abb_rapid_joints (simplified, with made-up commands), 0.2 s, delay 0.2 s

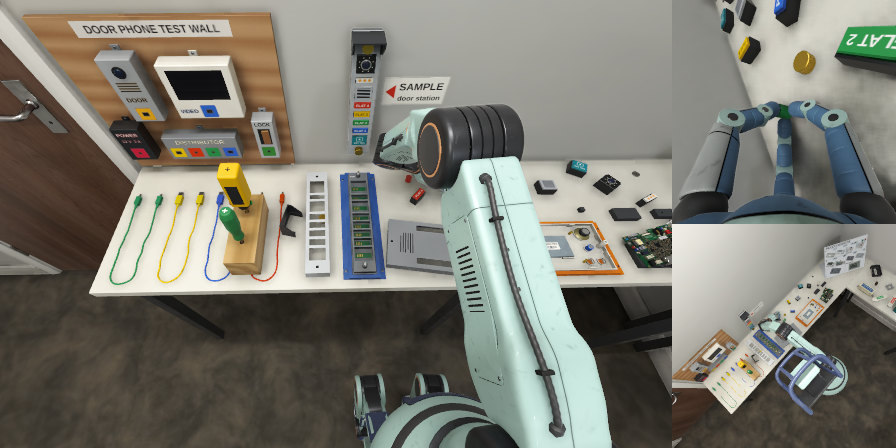R joints -7 58 75 -70 64 -42, 597 -138 19, 12 -83 -54, -6 54 -84, 12, tips 0 -14 147, 12 7 147, -12 8 147. Torso joints 249. Base. Camera 42 209 682, 52 -1 -85, -1 -100 0
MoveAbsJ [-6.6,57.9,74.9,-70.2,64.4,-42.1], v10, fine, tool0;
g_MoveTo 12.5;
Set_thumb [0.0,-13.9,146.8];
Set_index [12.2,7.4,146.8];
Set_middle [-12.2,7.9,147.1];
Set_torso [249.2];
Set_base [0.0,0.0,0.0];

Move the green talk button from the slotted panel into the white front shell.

MoveAbsJ [-6.7,58.1,74.8,-70.1,64.5,-42.1], v10, fine, tool0;
g_MoveTo 13.3;
Set_thumb [0.0,-15.0,146.9];
Set_index [13.3,8.3,146.9];
Set_middle [-13.2,8.7,147.1];
